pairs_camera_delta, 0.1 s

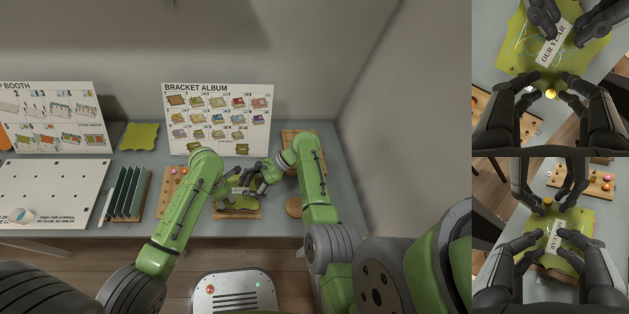R 40 112 768, -67 58 47, -34 -79 51, 20, tips 19 -18 147, 18 18 147, -18 18 147, -18 -18 147. L -46 141 757, 12 48 87, 52 71 -47, 29, tips 18 22 147, 18 -22 147, -18 -22 147, -18 22 146. Base. Head -5 57. Camera 782, 0 -55 -84

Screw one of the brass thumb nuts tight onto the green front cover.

R: position x=+0 y=+5 z=+4 rotation rx=-0.3 ry=+0.1 rz=-0.2 grip=+1 thumb thumb_x=+0 thumb_y=+0 thumb_z=+0 index index_x=+0 index_y=+1 index_z=+0 middle middle_x=+0 middle_y=+1 middle_z=+1 ring ring_x=+0 ring_y=-1 ring_z=+1 | L: position x=-6 y=-4 z=+5 rotation rx=+0.0 ry=-15.3 rz=-23.5 grip=-4 thumb thumb_x=+0 thumb_y=-3 thumb_z=+0 index index_x=+0 index_y=+3 index_z=+0 middle middle_x=+0 middle_y=+2 middle_z=+0 ring ring_x=+0 ring_y=-2 ring_z=+0 | base forward=+0 left=+0 turn_left=+0.0
